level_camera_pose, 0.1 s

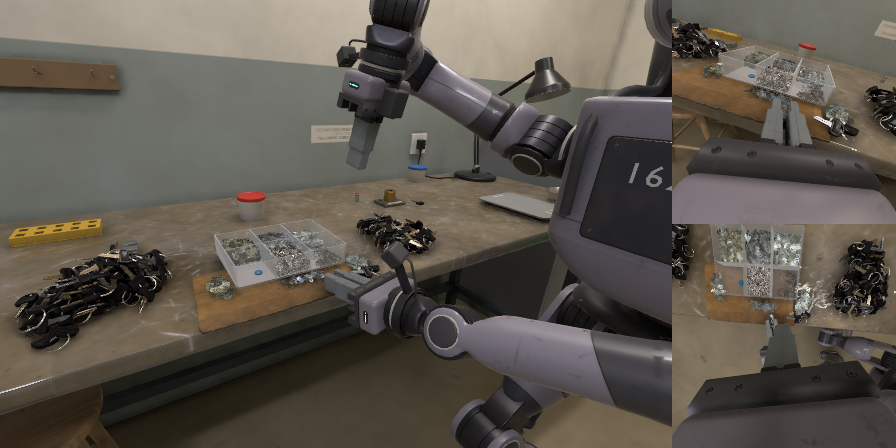R 36 90 527, -19 97 16, 70 2 71, 0. L 10 283 482, -68 11 72, 73 -1 69, 11. Camera 303, 1 35 94, 100 -3 0
R509522382481597516570502571000 L502571371432511572573499569011

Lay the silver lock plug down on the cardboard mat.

L502571371432512572573499569030
